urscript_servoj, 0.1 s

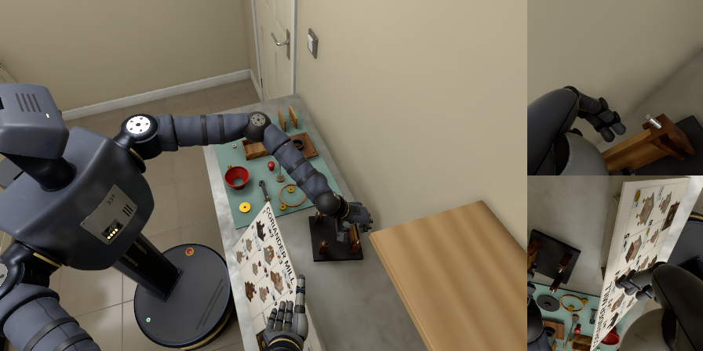R joints 89 14 -62 49 -71 97 -62, 623 8 374, -24 94 -24, 1 -25 -97, 96, tips 15 -12 123, 21 106 124, 4 106 125, -13 107 122, -28 104 102. L joints 80 39 -102 65 50 -55 77, 708 354 75, 3 3 -100, -86 -51 -4, 34, tips 15 -22 125, 24 -71 125, 6 -71 125, -10 -40 65, -21 -39 59. Torso joints 760. Base. Camera 660 -136 1019, -29 50 -82, 91 41 -7
servoj([1.5562, 0.2502, -1.0908, 0.8587, -1.2400, 1.6914, -1.0861]) # right
rq_move(0) # right
set_thumb([0.015, -0.012, 0.123]) # right
set_index([0.021, 0.106, 0.124]) # right
set_middle([0.004, 0.106, 0.125]) # right
set_ring([-0.013, 0.107, 0.122]) # right
set_little([-0.028, 0.104, 0.102]) # right
servoj([1.4000, 0.6816, -1.7834, 1.1287, 0.8655, -0.9547, 1.3417]) # left
rq_move(166) # left
set_thumb([0.015, -0.022, 0.125]) # left
set_index([0.024, -0.071, 0.125]) # left
set_middle([0.006, -0.071, 0.125]) # left
set_ring([-0.010, -0.040, 0.065]) # left
set_little([-0.021, -0.039, 0.059]) # left
set_torso([0.760])
set_base([0.000, 0.000, 0.0000])

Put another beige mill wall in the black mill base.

servoj([1.4058, 0.6866, -1.7811, 1.1368, 0.8677, -0.9614, 1.3389]) # left
set_thumb([0.014, -0.023, 0.125]) # left
set_ring([-0.010, -0.040, 0.066]) # left
set_little([-0.021, -0.040, 0.058]) # left
set_base([0.000, 0.000, -0.0001])
